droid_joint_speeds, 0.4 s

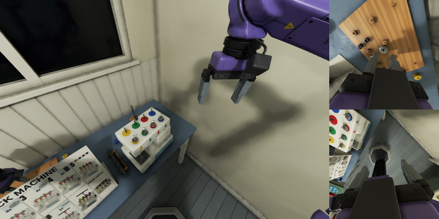R joints 152 41 69 98 7 -134 105, 389 -169 1268, 0 0 -100, 0 -100 0, 94. L joints 128 69 -22 59 -6 -55 51, 299 742 778, -1 0 -100, 100 4 -1, 36. Torso joints 744. Base. Camera 133 -1 1465, 73 -2 -68, -3 -100 0

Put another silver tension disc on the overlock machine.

[0.00, -0.01, 0.00, 0.00, 0.00, 0.00, 0.00, 0.00, -0.05, 0.02, 0.05, -0.04, 0.00, -0.02, -0.01, 0.61, 0.000, 0.000, 0.000, 0.000]
